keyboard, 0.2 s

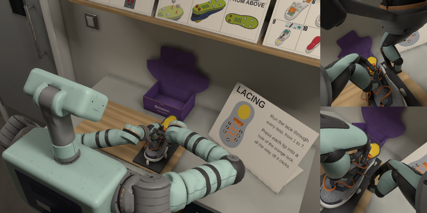R 45 1054 966, -29 96 4, 44 10 89, 0, tips 15 33 90, 16 44 92, 6 38 55. L 4 1031 985, 39 91 16, -39 32 -86, 4, tips 14 -28 91, 15 -51 92, 5 -37 62. Base. Camera 1150, 0 65 76, 100 0 0

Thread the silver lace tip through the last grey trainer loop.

R> d12 r2 s3 k1 e1 l3 L> d3 r5
